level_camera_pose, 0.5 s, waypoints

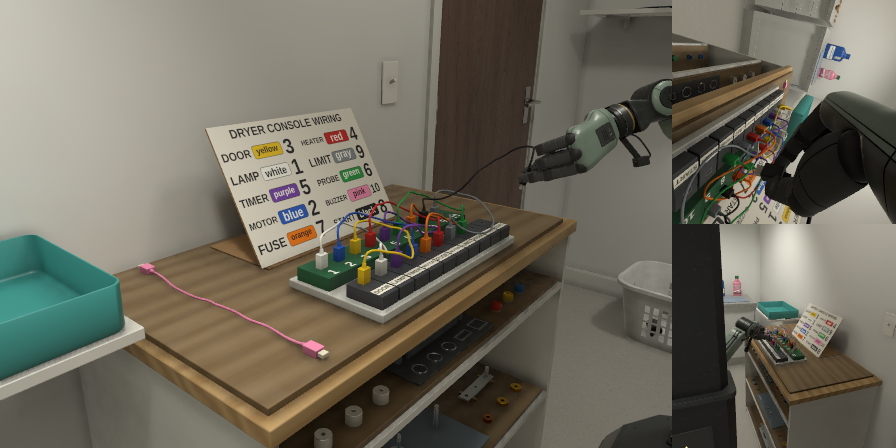R 365 239 1014, -79 44 42, -43 8 -90, 3, tips 22 41 148, 23 71 150, 8 54 76, -13 52 67. Base. Camera 1267, 0 32 95, 100 0 0
R591560503421544542457508410003t500500500i500500500m500500500r500500500 B500500500

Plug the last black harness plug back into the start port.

R580565518437561548432485428000t506534486i504467484m500499500
